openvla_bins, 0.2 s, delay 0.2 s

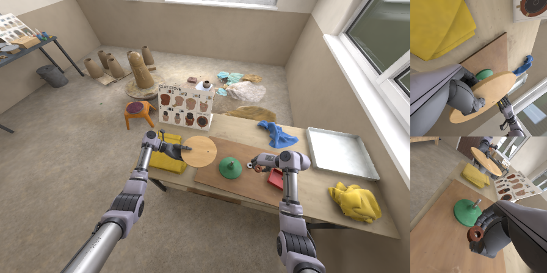R 304 182 777, 0 56 83, -86 -42 29, 32, tips 14 23 124, 23 70 126, 5 71 125, -12 65 122, -32 65 109. L -81 75 768, 97 1 -25, -21 -50 -84, 15, tips 16 -38 123, 22 -69 125, 5 -68 124, -12 -65 121, -36 -84 110. Base. Camera 1642, 0 -56 -83

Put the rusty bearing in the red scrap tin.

164 143 128 128 132 134 48 128 128 128 128 128 128 128 128 128 128 128 128 128 128 128 128 128 128 128 128 128 0 127 128 129 128 128 128 128 128 128 128 128 128 128 128 128 128 128 128
